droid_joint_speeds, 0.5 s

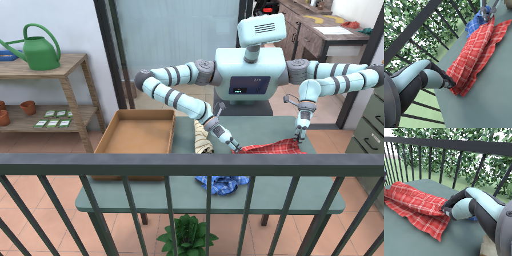R joints 99 82 -77 121 -120 28 -111, 577 -97 867, 0 63 -78, 95 24 19, 0, tips 14 43 101, 19 48 106, 5 44 105. L joints 106 81 -73 138 77 -79 103, 527 134 868, 17 -10 -98, -95 23 -19, 0, tips 9 -41 104, 17 -35 103, 2 -42 107. Torso joints 82. Base. Camera 1272 -225 1468, -81 -5 -59, -4 100 -2

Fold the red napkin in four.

[-0.08, 0.01, 0.03, 0.04, -0.14, -0.04, 0.09, 1.00, 0.000, 0.000, 0.000, 0.000, 0.000, 0.000, 0.000, 0.000, 0.000, -0.07, 0.01, -0.01, 0.07, -0.13, -0.01, 0.09, 1.00, 0.000, 0.000, 0.000, 0.000, 0.000, 0.000, 0.000, 0.000, 0.000, 0.000, 0.000, 0.000, 0.000]
